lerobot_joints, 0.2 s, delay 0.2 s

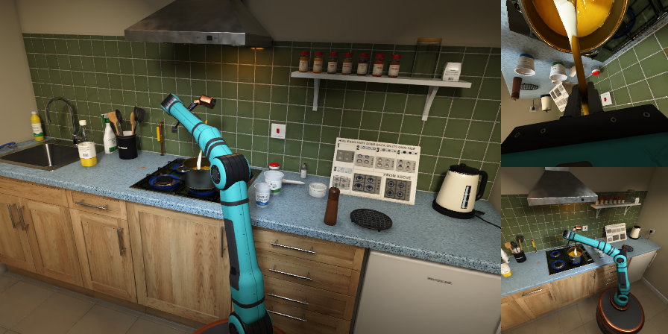R joints -71 11 68 -46 104 86, 422 585 291, 62 -33 -71, 44 90 -3, 13. Base. Camera -687 -526 720, 75 56 -36, 60 -80 3
{"j1.pos": -71.3, "j2.pos": 11.4, "j3.pos": 67.6, "j4.pos": -45.7, "j5.pos": 104.0, "j6.pos": 86.3, "grip.pos": 12, "forward.pos": 0.0, "left.pos": 0.0, "turn_left.pos": 0.0}

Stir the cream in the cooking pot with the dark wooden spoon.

{"j1.pos": -69.4, "j2.pos": 11.8, "j3.pos": 68.4, "j4.pos": -51.6, "j5.pos": 99.5, "j6.pos": 87.4, "grip.pos": 0, "forward.pos": 0.0, "left.pos": 0.2, "turn_left.pos": 0.0}
